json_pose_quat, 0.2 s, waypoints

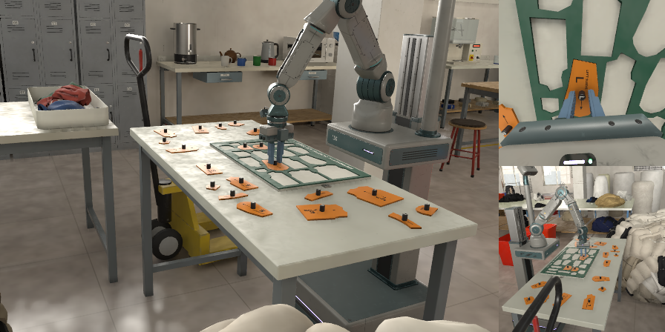R 478 26 851, 0 0 -100, -99 -13 0, 24. Base. Camera 1275 1430 1329, -43 -85 -30, -90 44 4
{"arm": {"position": [0.478, 0.026, 0.851], "rotation": [0.002, 0.753, -0.658, -0.001], "gripper": 0.024}, "base": [0.000, 0.000, 0.000]}

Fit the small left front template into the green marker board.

{"arm": {"position": [0.483, 0.029, 0.868], "gripper": 0.032}}
